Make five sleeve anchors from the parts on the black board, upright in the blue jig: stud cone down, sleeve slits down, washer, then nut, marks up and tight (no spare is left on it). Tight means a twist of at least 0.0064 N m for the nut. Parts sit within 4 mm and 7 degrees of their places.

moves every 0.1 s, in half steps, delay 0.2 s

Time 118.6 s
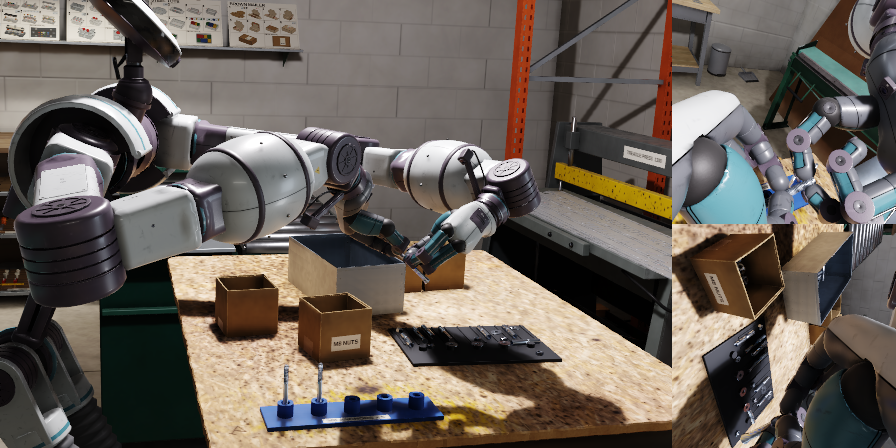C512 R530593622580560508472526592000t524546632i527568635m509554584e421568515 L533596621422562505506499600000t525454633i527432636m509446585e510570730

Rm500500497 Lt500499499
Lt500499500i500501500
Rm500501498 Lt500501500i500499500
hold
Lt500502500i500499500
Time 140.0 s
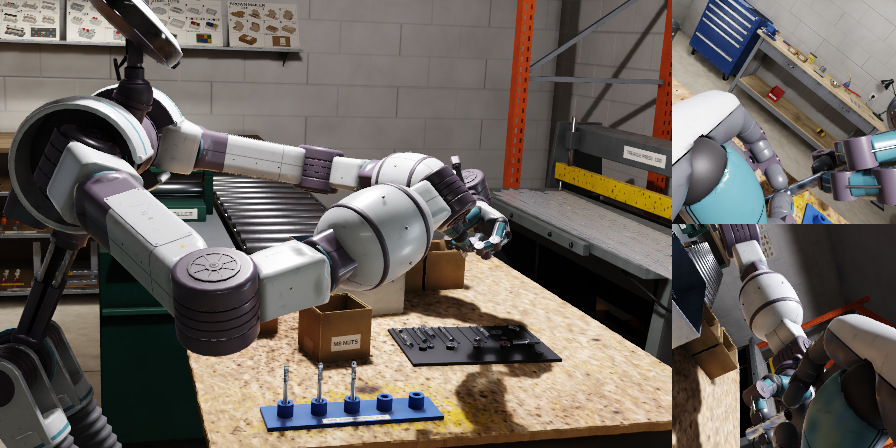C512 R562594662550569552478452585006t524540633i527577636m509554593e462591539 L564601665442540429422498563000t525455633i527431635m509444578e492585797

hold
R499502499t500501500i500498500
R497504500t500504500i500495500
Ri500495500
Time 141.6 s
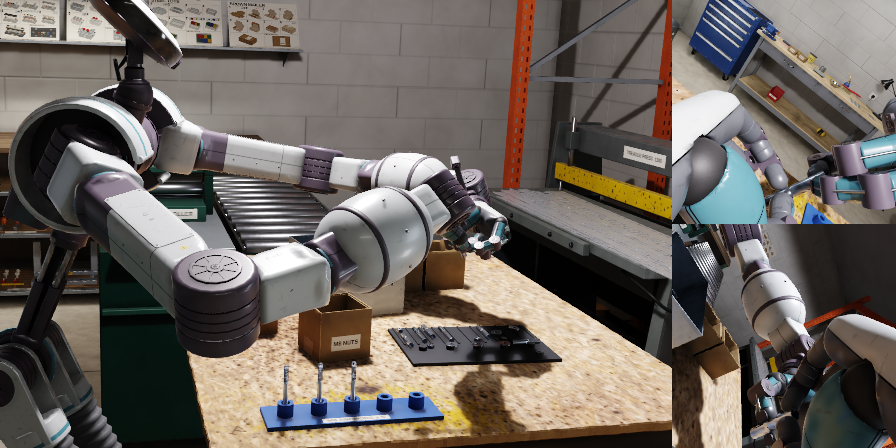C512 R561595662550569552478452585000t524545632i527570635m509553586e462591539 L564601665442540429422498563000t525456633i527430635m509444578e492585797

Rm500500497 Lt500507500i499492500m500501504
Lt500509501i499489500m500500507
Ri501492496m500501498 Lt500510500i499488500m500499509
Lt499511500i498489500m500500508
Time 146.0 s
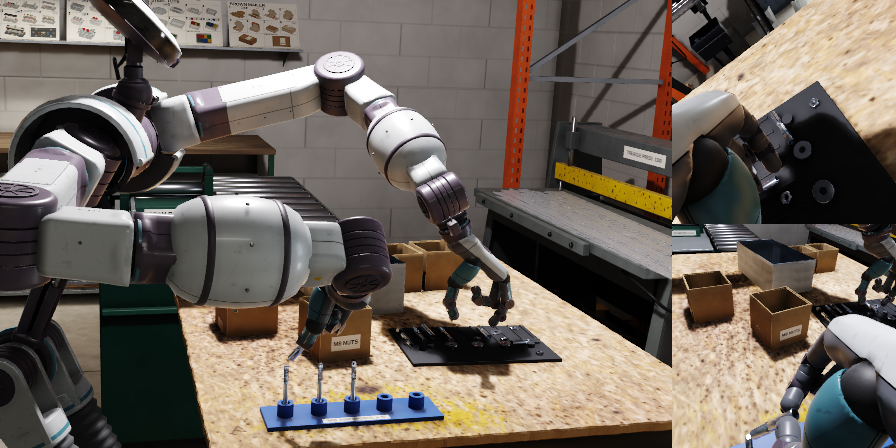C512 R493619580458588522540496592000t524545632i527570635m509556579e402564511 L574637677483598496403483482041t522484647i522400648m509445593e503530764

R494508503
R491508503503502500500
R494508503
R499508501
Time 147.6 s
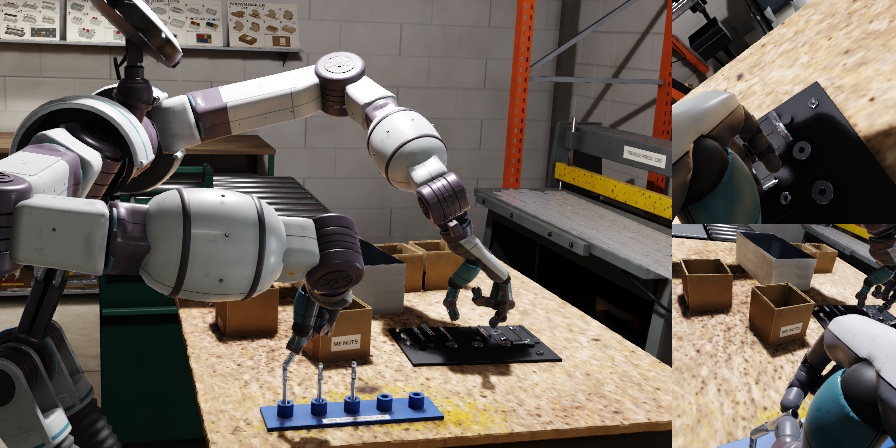C512 R489621582474595518540493591000t524545633i527570635m509556578e392558511 L574638677483598496403483482041t522484647i522400648m509445593e503530764

R484496507490498469500
R484496507490498469500
R484496507490500469500
R483498505490500469500
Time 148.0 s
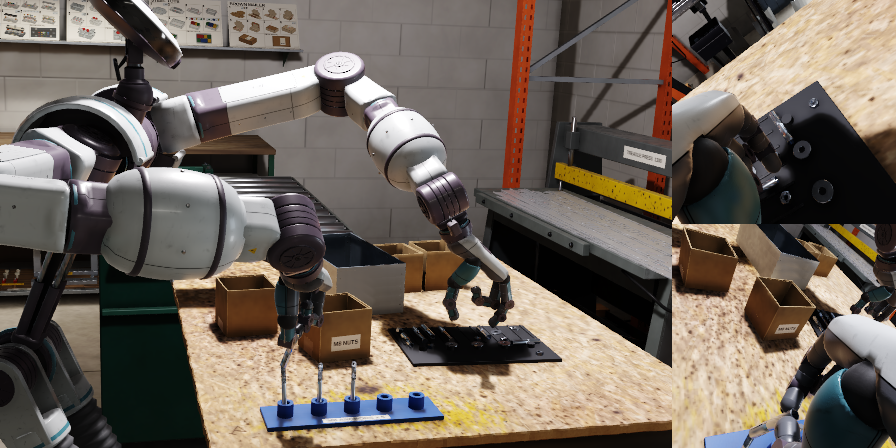C512 R487620583497599510537492592000t524545633i527570635m509556578e379552511 L574638677483598496403483482041t522484647i522400648m509445593e503530764

R483500505490498469500
R487502504491498476500
R496504501
R501506499500500497500
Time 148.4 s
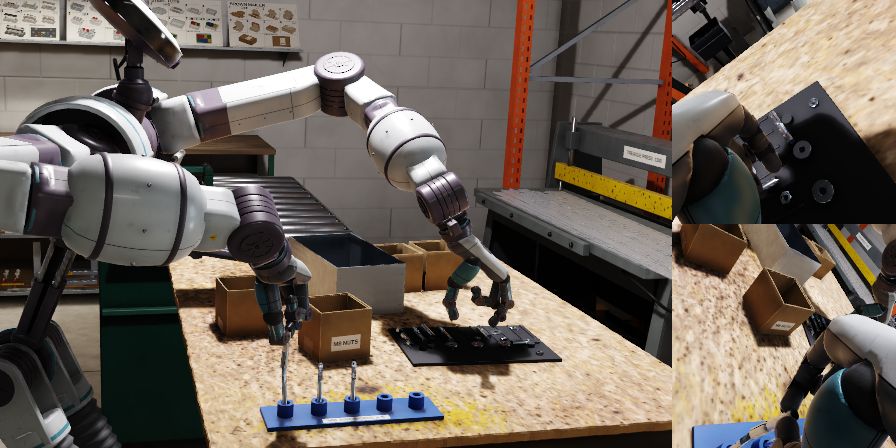C512 R484620584518598502535492593000t524545633i527570635m509556578e368547514 L574637677483598496403483482041t522484647i522400648m509445593e503531764

R504506499
R503508500
R500510500
R497510500
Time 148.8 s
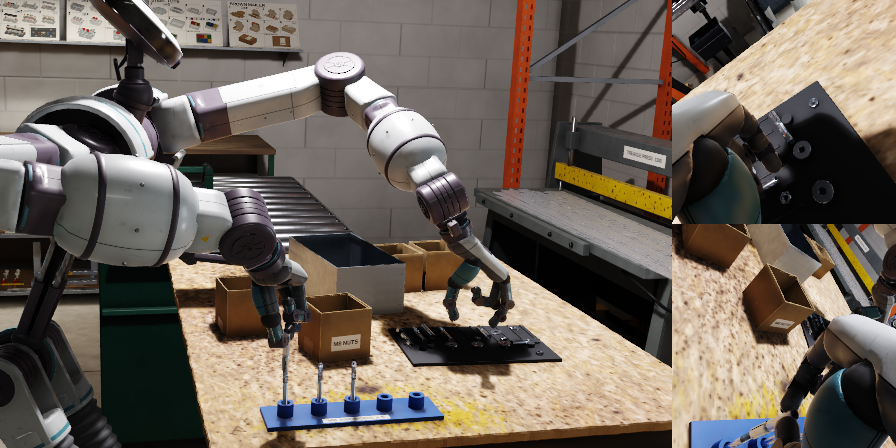C512 R485622583519598502535491593000t524545633i527570635m509556578e368547514 L574638677483598496403483482041t522484647i522400648m509445593e503531764

R499510501
R500512500
R501512499
R501512499
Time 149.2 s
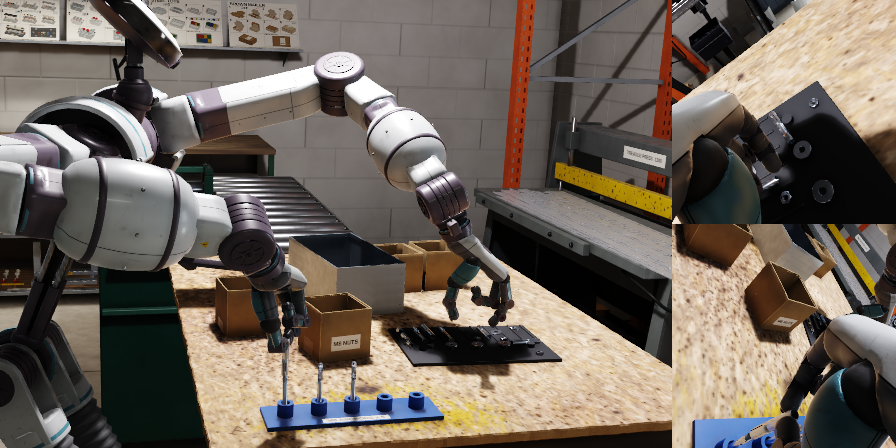C512 R485624583519598502535491593000t524545633i527570635m509556578e368547513 L574637677483598496403483482041t522484647i522400648m509445593e503531764

R500512500
R499512501
R500510500
R500510500
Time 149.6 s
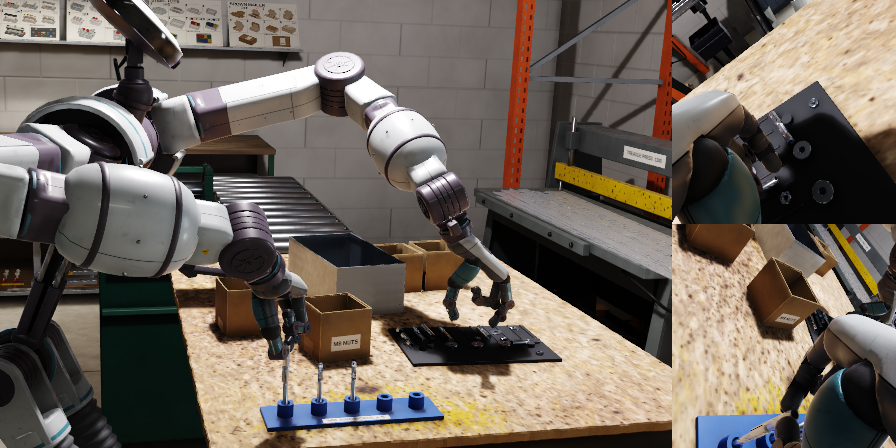C512 R485626583519598502535491593000t524545633i527570635m509556578e369547513 L574638677483598496403483482041t522484647i522400648m509445593e503531764

R500512500
R500512500
R500512500
R500512500
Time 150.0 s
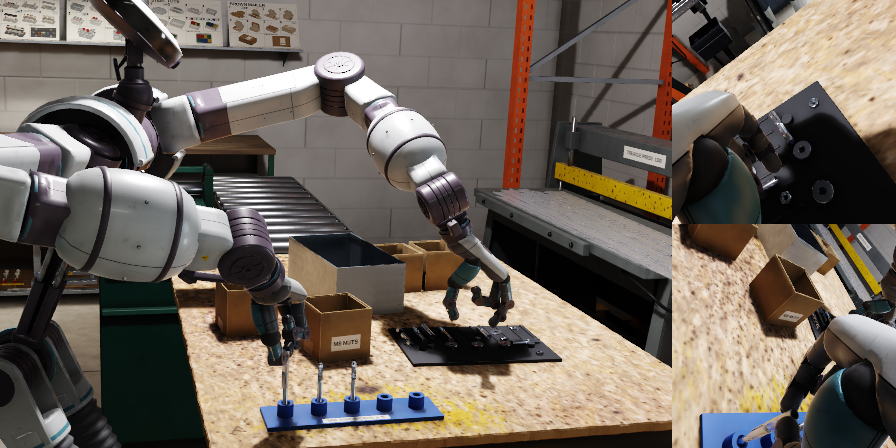C512 R485629583519598502535491593000t524545633i527570635m509556578e370548513 L574638677483598496403483482041t522484647i522400648m509445593e503531764

R500512500
R500512500
R500512500
R500512500
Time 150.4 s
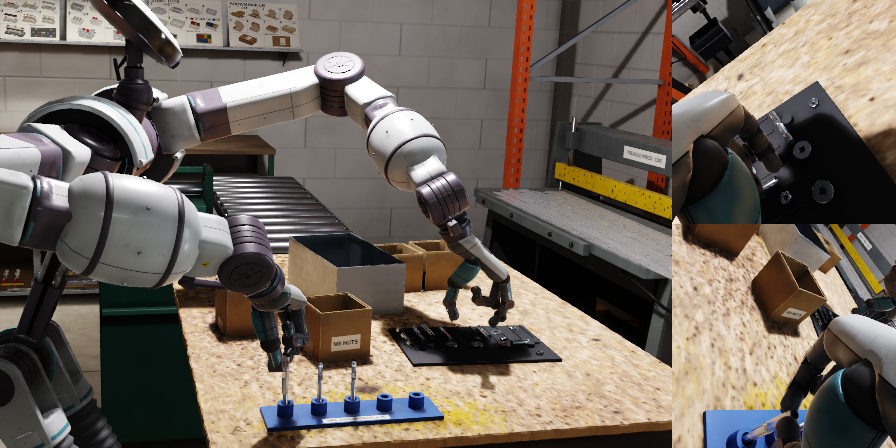C512 R485631583519598502535491593000t524545633i527570635m509556578e371548513 L574638677483598496403483482041t522484647i522400648m509445593e503531764

R500510500
R500510500
R500512500
R500512500
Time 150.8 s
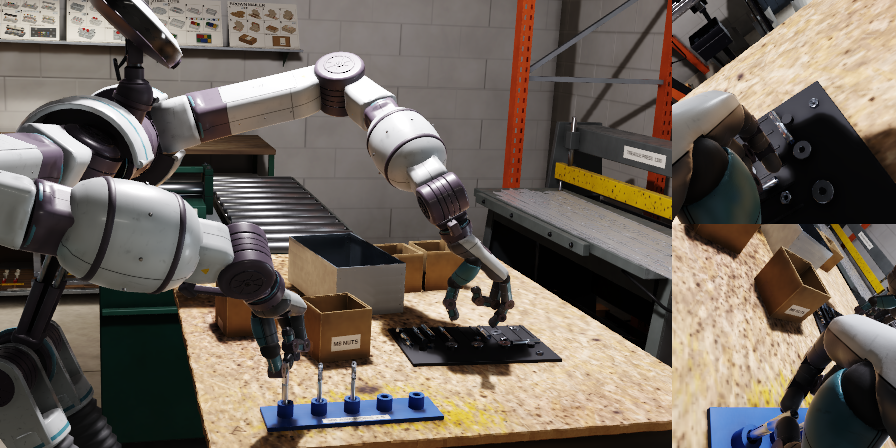C512 R485634583519598502535491593000t524545633i527570635m509556578e371548513 L574638677483598496403483482041t522484647i522400648m509445593e503531764

R500510500
R500510500
R500512500
R500510500
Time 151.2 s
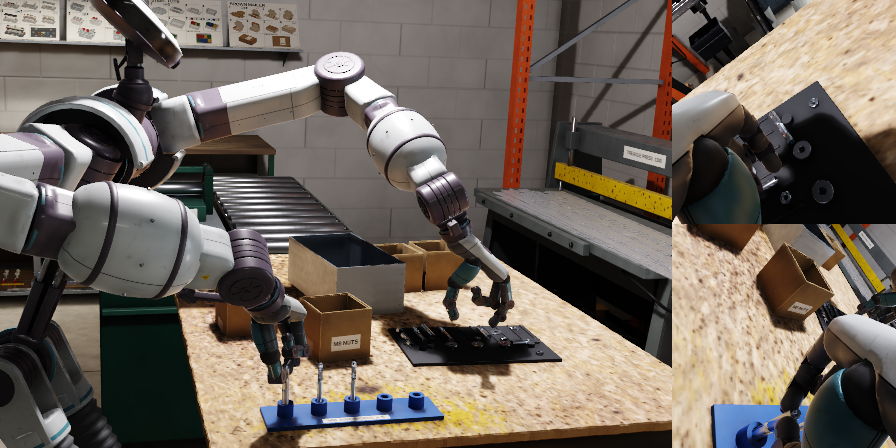C512 R485636583519598502535491593000t524545633i527570635m509556578e372548513 L574638677483598496403483482041t522484647i522400648m509445593e503531764

hold
hold
hold
Rt501504498i501496498
Rt500501500i500499500
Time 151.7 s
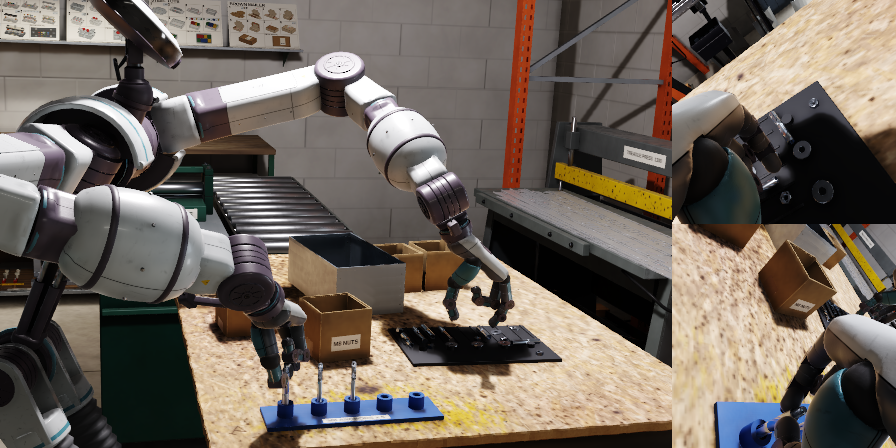C512 R485638583519598502535491593000t524545633i527570635m509556578e373549513 L574638677483598496403483482041t522484647i522400648m509445593e503531764

Rt500499500i500501500
Rt500499500
Ri500501499
Rt500499500
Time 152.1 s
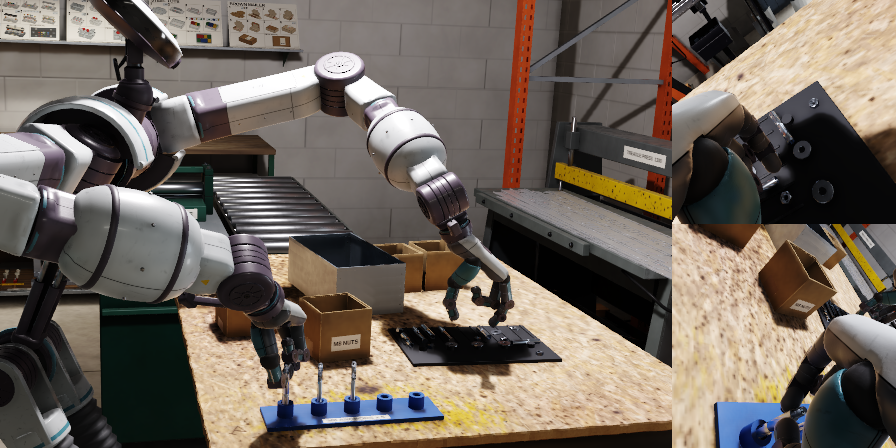C512 R485637583519598502535491593000t524543633i527572636m509556578e373549513 L574638677483598496403483482041t522484647i522400648m509445593e503531764

Rt500495500i499505499m500500501
Rt500494500i499506500m500499507
Rt500496500m500498509
Rt501500500i500501500m500498509
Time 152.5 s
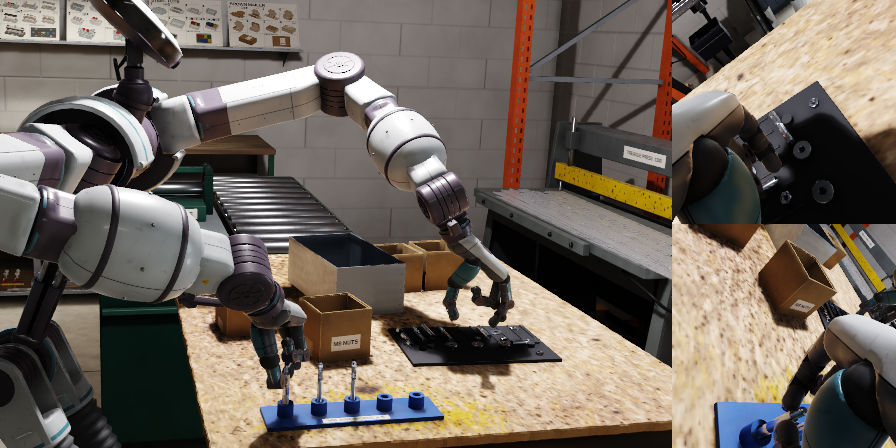C512 R485637583519598502535491593006t524539633i526576635m509555581e373549513 L574638677483598496403483482041t522484647i522400648m509445593e503531764

Rt500501500m499500507
Rm499501505
R500496500m500501503
R500492500
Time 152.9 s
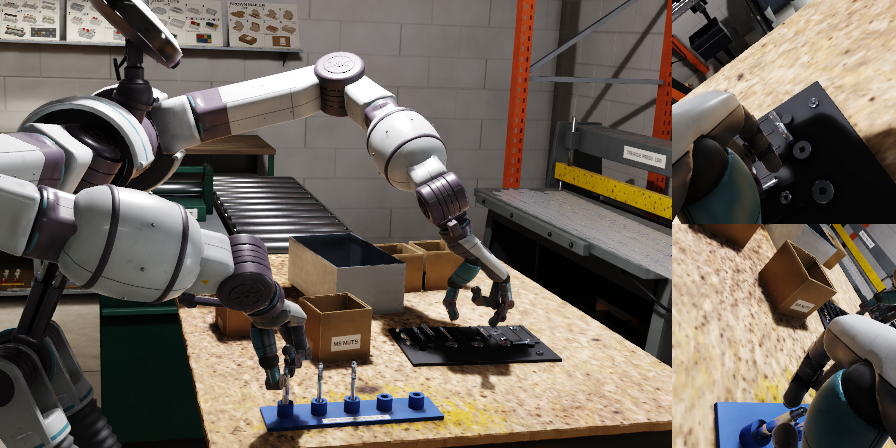C512 R485637583519598502535491593007t524539633i526577635m508554591e373549513 L574638677483598496403483482041t522484647i522400648m509445593e503531764

R500480500m500500501
R500464500
R500462500
R500478500
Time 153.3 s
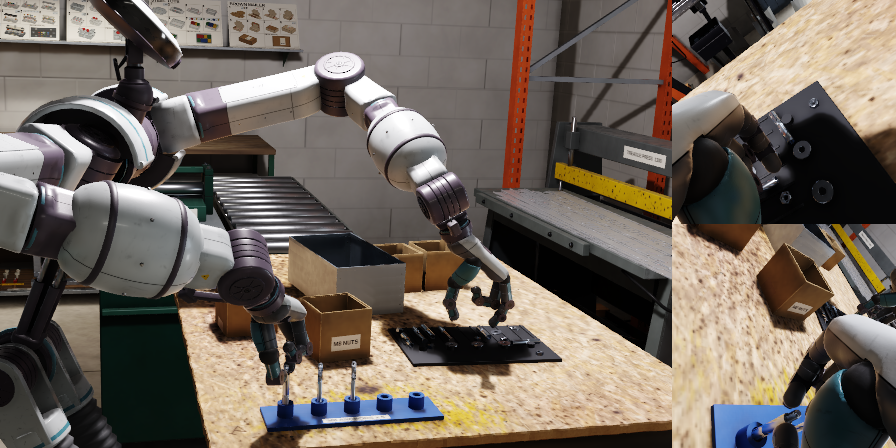C512 R485633583519598502535491593007t524539633i526577635m508554593e371548513 L574638677483598496403483482041t522484647i522400648m509445593e503531764

hold
hold
R500502500
Re500508500
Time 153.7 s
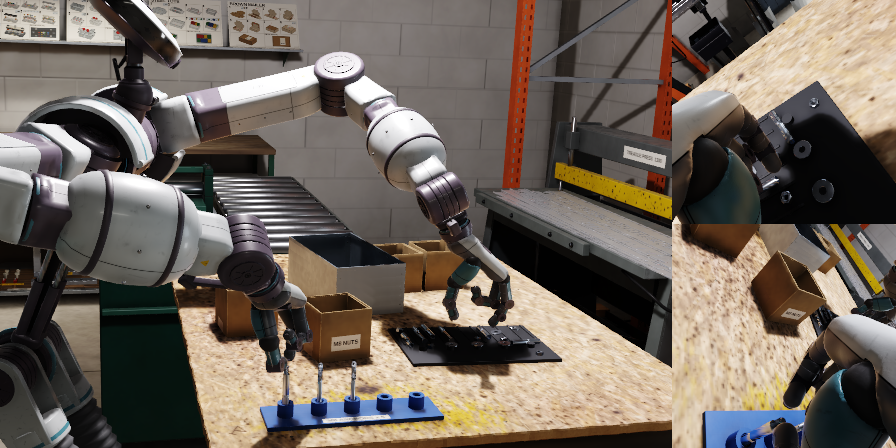C512 R485630583519598502535491593007t524539633i526577635m508554593e370547513 L574638677483598496403483482041t522484647i522400648m509445593e503531764

hold
hold
L503518500
L504536502
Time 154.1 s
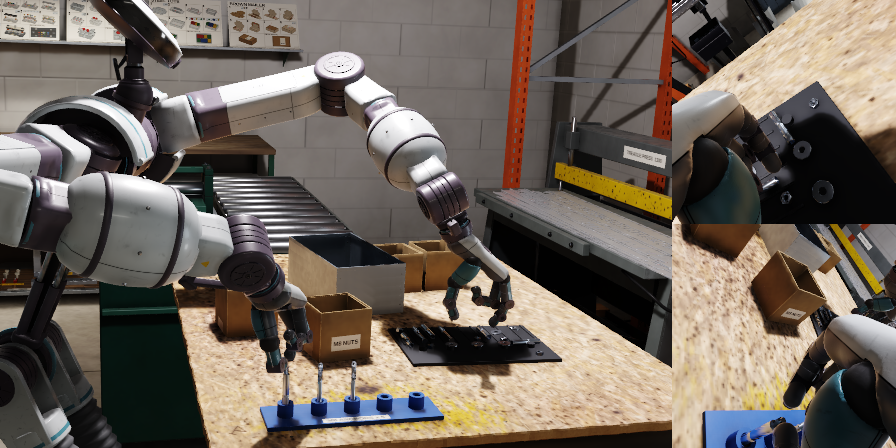C512 R485631583519598502535491593007t524539633i526577635m508554593e370548513 L574637677483598496403483482041t522484647i522400648m509445593e503530764

L503544500501498501500
L503532500
L500518506
L497506514e497496508
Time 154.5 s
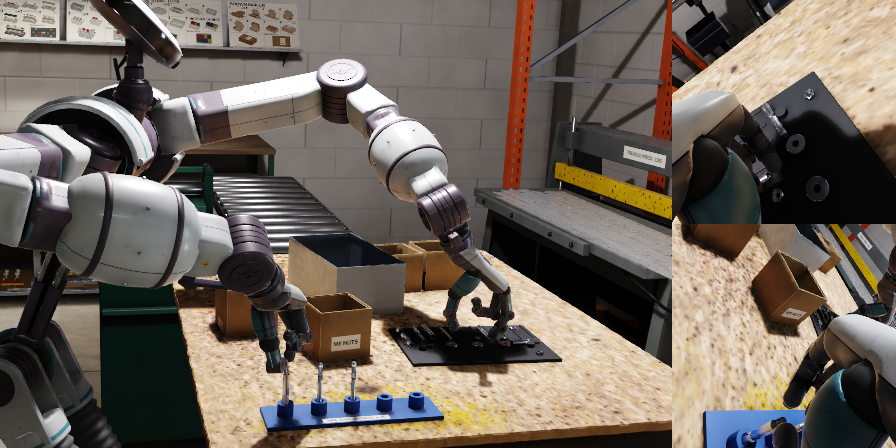C512 R485631583519598502535491593007t524539633i526577635m508554593e370548513 L575645677482598496403482481041t522484647i522400648m509445593e505535763

L494502525i500499500e494492517
L492502532e492496527
L495502535e491496531
L495502535e491494528
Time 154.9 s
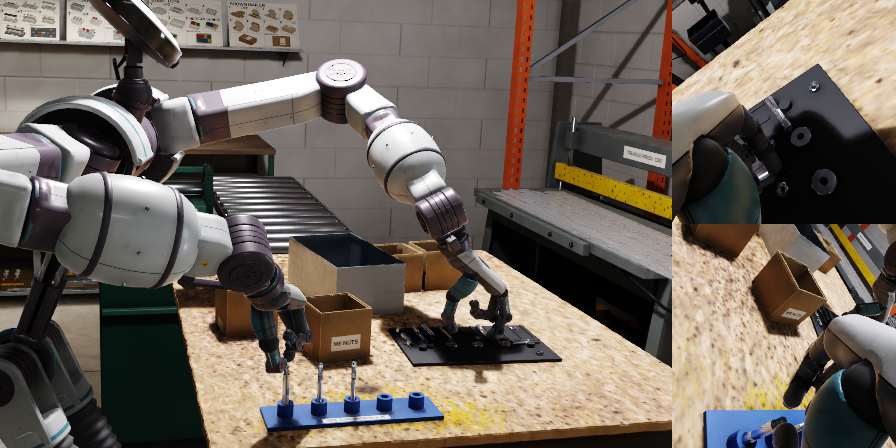C512 R484631583519598502535491593007t524539633i526577635m508554593e370548513 L574645681483598497403483481041t522484647i522400648m509445593e504534767

L493502534e491500531
L492502532i500498500e492512535
L495502527e492520538
L498502518e495522530
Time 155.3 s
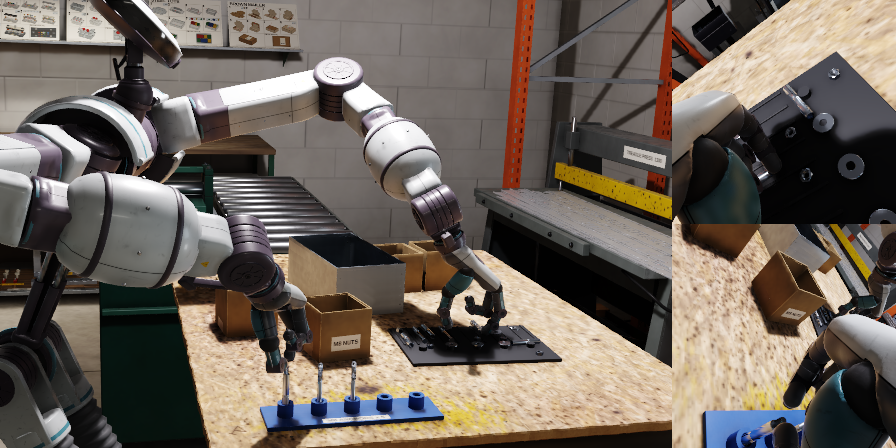C512 R485631583519598502535491593007t524539633i526577635m508554593e370548513 L572646688483599496403483481041t522484647i522400648m509445593e502535773

L500502508i499499500
hold
L500498497
L500494494
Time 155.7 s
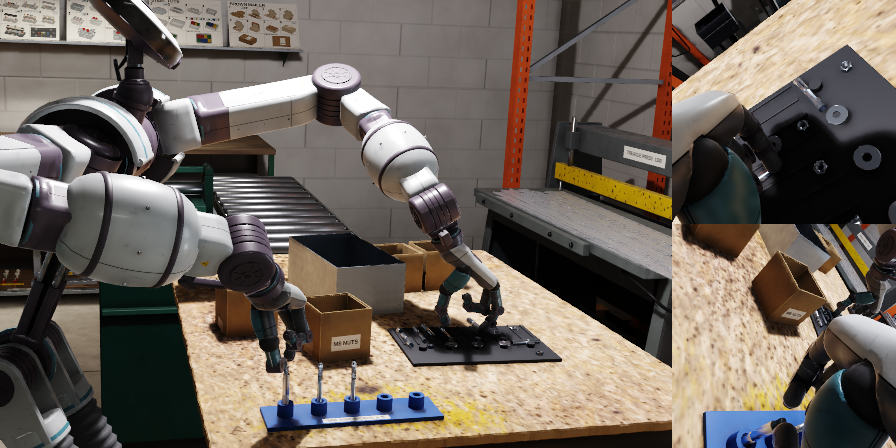C512 R485630584519598502535491593007t524539633i526577635m508554593e370549513 L572646691483598496403483481041t522484647i522400648m509445593e501537777

L500484494
L500476497
L501480499i500501500
hold
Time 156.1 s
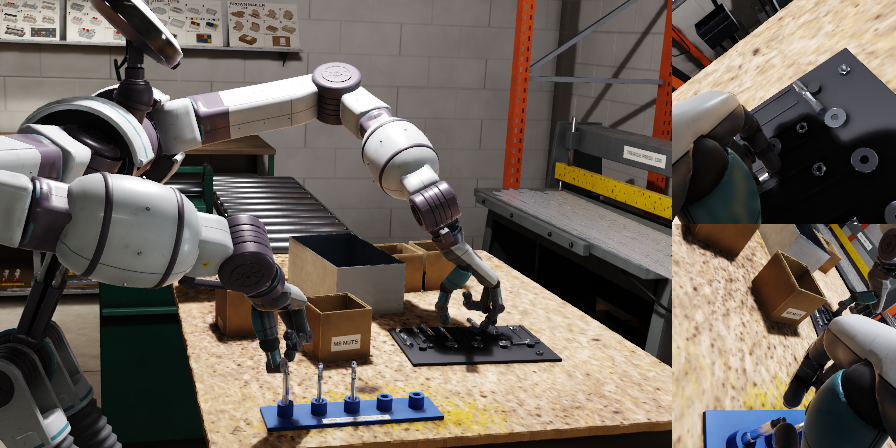C512 R485631583519598502535491593007t524539633i526577635m508554593e370549513 L572643690483598496403482481042t522484647i521399648m509445593e501536777

L500500500
hold
L501498501t501498497i501502497
L501484507500500497500t502495491i502505491
L501468518500500494500t502492487i502508488
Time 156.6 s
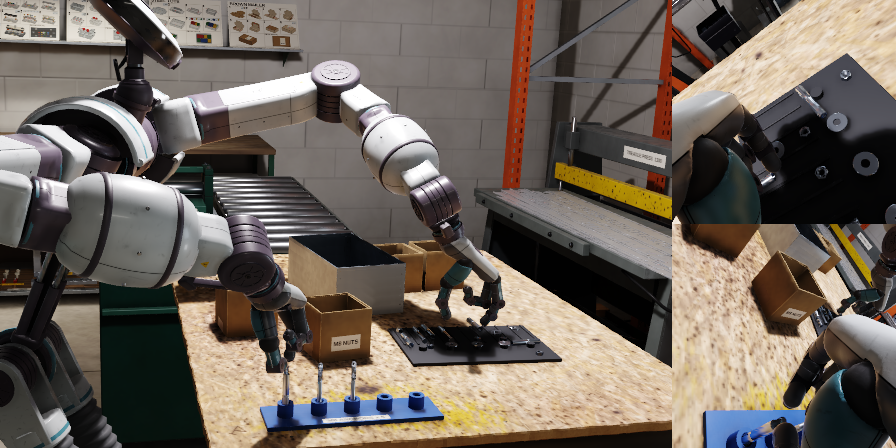C512 R485631583519598502535491593007t524539633i526577635m508554593e370549513 L572642690483598496403482481041t522484646i522400648m509445593e500536777

L507472543503500489500t501490490i502509491e481478532
L515488566503500483500t501490495i502509496e477486543
L518500568503500483500t500491499i501510499e477494546
L515506563502500487500t500494500i501507500e480504543
